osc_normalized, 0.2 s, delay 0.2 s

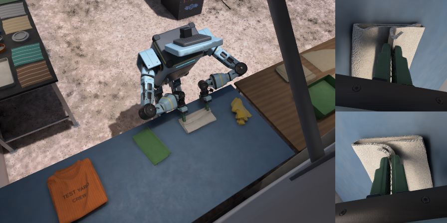R 394 -132 842, 59 -5 -81, -81 5 -59, 4. L 404 91 844, 59 -4 -81, 80 -5 59, 4. Base. Camera 1058 -807 2323, -45 34 -83, 53 85 6

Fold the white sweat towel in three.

[0.000, 0.000, 0.000, 0.000, 0.000, 0.000, 0.56, 0.000, 0.000, 0.000, 0.000, 0.000, 0.000, 0.56, 0.000, 0.000, 0.000]
